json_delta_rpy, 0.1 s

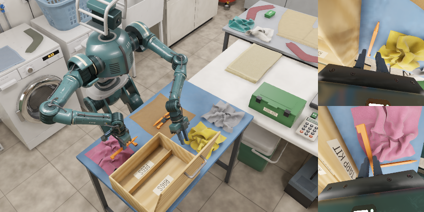R 392 -294 893, 0 1 -100, -100 4 0, 12. L 613 -50 878, 50 -13 -86, -2 99 -16, 28. Base. Camera 1140 -798 2084, -48 51 -72, 75 66 -4

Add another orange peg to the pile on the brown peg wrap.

{"right": {"grip": 0.07}, "left": {"position": {"x": 1.0, "y": -0.4, "z": -2.1}}}
